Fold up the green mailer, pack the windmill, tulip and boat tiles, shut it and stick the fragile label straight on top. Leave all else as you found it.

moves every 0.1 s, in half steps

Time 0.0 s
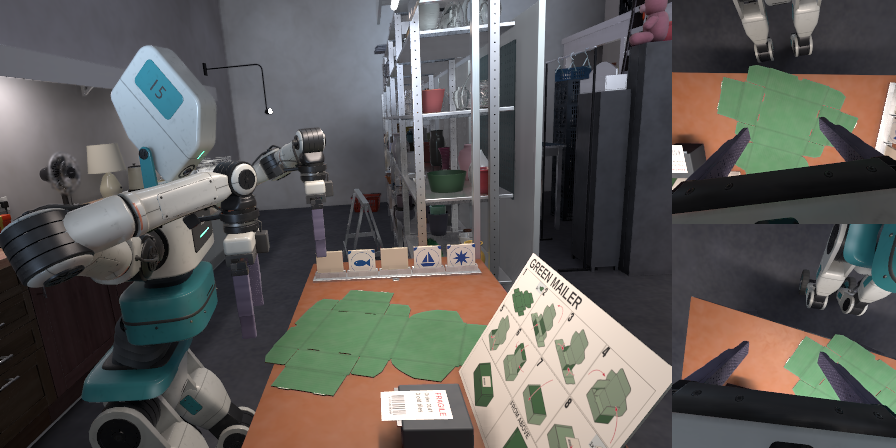C513 R458591439500600500493500600128e408534383 L488580513500600500492500600128e457530579

hold
R500494500 L500494500
R500482500e500482500 L500482500e500482500
R500466500e500464500 L500466500e500464500
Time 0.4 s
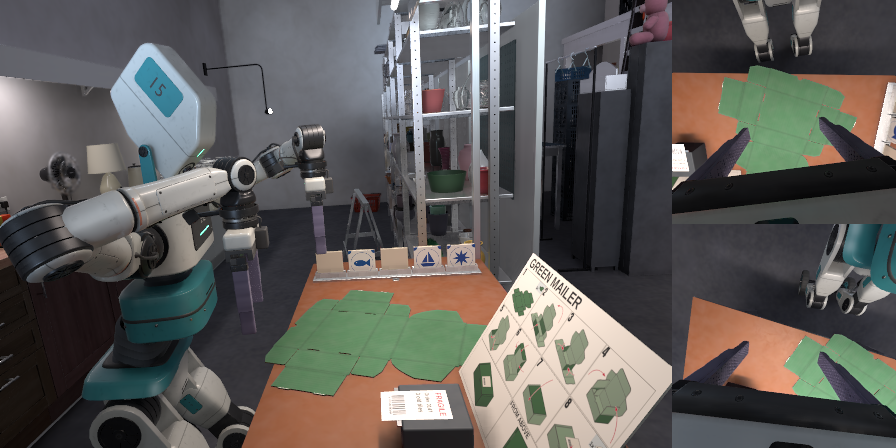C513 R458588439500600500493500600128e408532384 L488577513500600500492500600128e457528579

R500454500e500454500 L500452500e500454500
R500448500e499452502 L500448500e498454499
R500452500e499456502 L500454500e498456499
R500460500e500462500 L500462500e500462500
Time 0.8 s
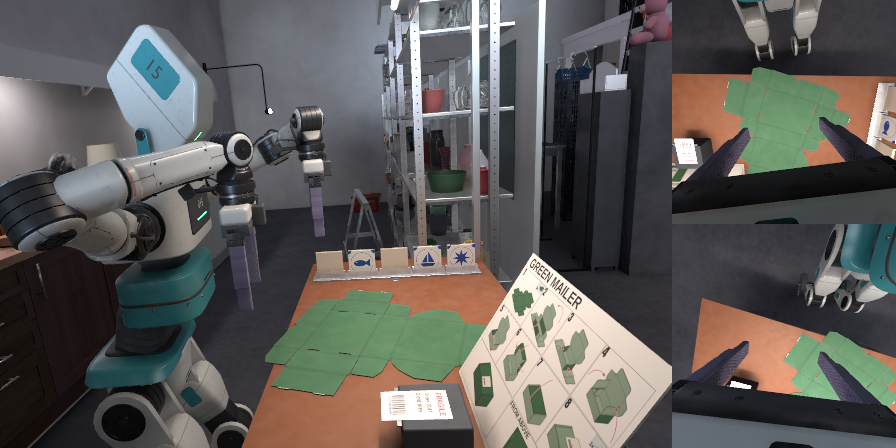C513 R458577439500600500493500600128e408522384 L488567513500600500492500600128e457518579

R500470500e501466498 L500470500e502466501
R500484500e501476498 L500482500e503476504
hold
hold
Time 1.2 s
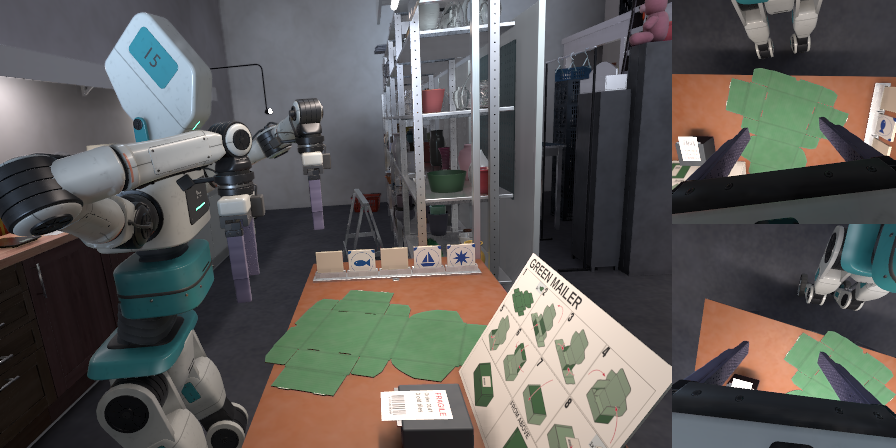C513 R458574439500600500493500600128e408517383 L488563513500600500492500600128e457513579

hold
hold
hold
B504500493
B513500477
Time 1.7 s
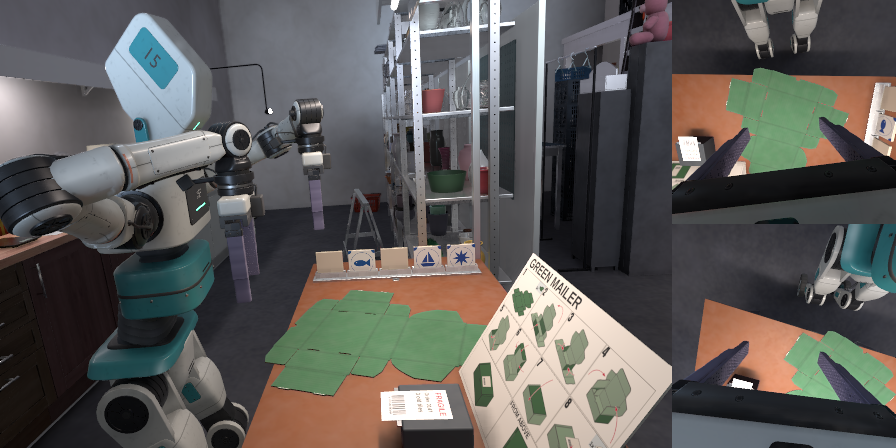C513 R458574439500600500493500600128e408517383 L488563513500600500492500600128e458513579

R501500498 L501502498 B523499460
B528499450
L502502496 B528499451
R498500499 B522499462
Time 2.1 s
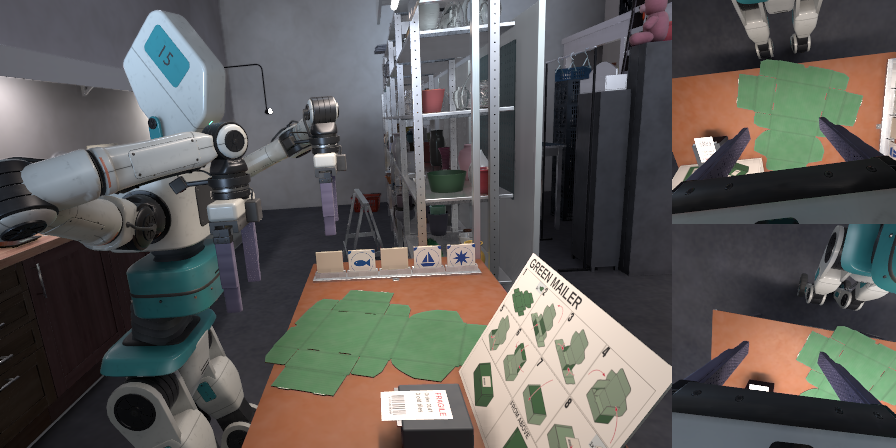C513 R458574428500600500507500600128e400518381 L498564497500600500507500600128e477513567

B511499480
L499498502
R498498504
hold
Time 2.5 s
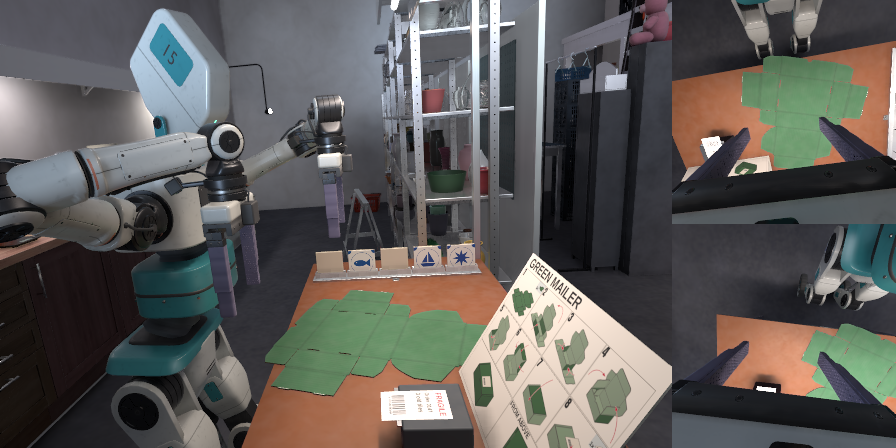C513 R457574425500600500511500599128e398517380 L500563493500600500510500599128e482513564

L502500501
hold
hold
hold
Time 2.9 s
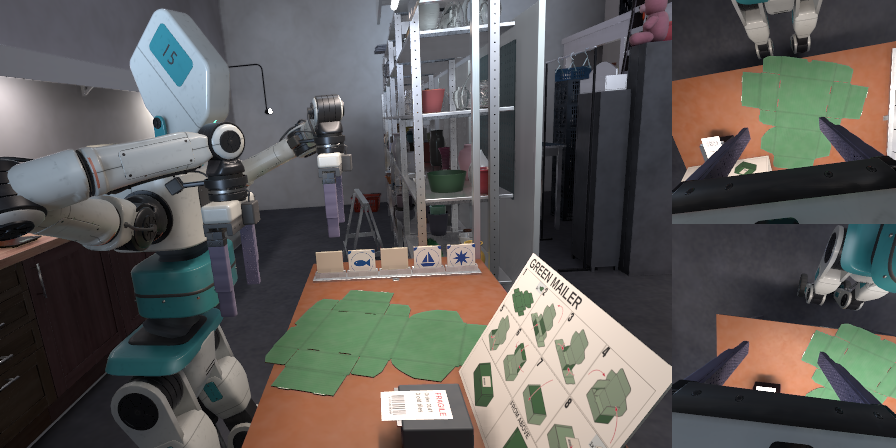C513 R457574426500600500510500599128e399517380 L500563493500600500510500599128e482513564

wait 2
L496500498499500502500
L493502496495498504500
L487506491493494510500
L480506487488490514500e504506514
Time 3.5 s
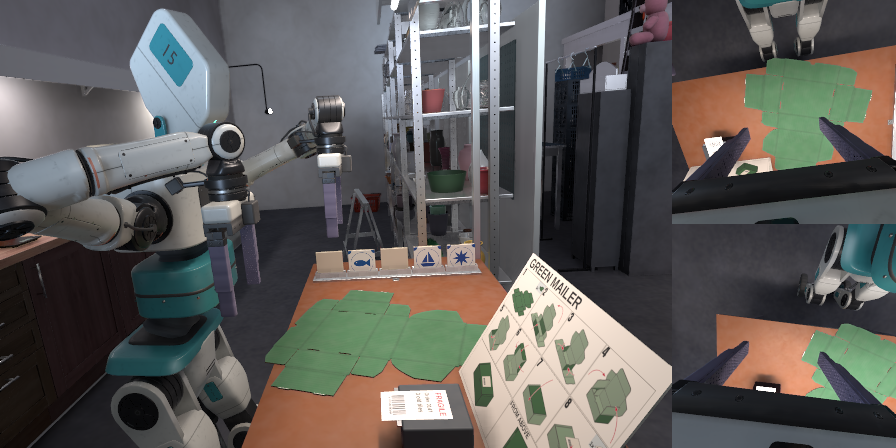C513 R457574426500600500510500599128e399517380 L498564492496600497508503600128e482515565

L474504481486488518500e503504515
L467502478483486523500e504506518
L460500474480482528500e507512522
L456494472478478533500e509518525
